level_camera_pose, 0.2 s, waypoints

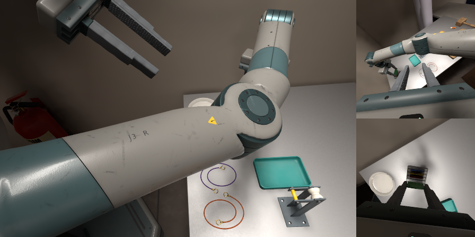R 219 525 500, -2 100 0, 82 1 -57, 59. L -55 203 301, 72 67 -20, -42 18 -89, 45. Camera 641, -7 78 63, 100 9 0
R555631375498600500582501443059 L486551325572567480458518411045

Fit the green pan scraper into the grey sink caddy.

R555634375499600499582500443050
